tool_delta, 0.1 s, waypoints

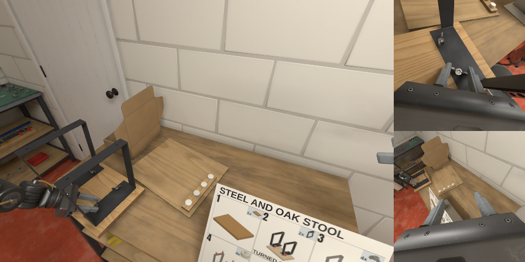R 391 259 280, -47 57 67, 82 0 57, 70. L -398 677 422, 69 68 26, 35 0 -94, 38. Base. Camera 730, 0 60 80, 100 0 0

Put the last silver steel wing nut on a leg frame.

R500500500500499499500 L500500500500500500518 B500500500
